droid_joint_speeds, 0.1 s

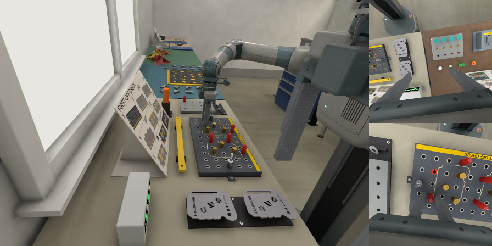R joints 91 51 -99 113 -93 82 -118, 554 -272 22, 0 0 -100, 0 100 0, 34. L joints 123 58 -101 92 108 -107 35, 570 430 313, 0 0 -100, 0 100 0, 128. Torso joints 685. Base. Camera 746 580 485, -9 -87 -49, -100 7 6

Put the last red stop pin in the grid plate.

[0.02, 0.00, 0.02, 0.00, 0.03, 0.02, 0.00, 0.73, 0.00, 0.00, 0.00, 0.01, 0.00, 0.00, 0.00, 0.00, 0.001, 0.000, 0.000, 0.00]
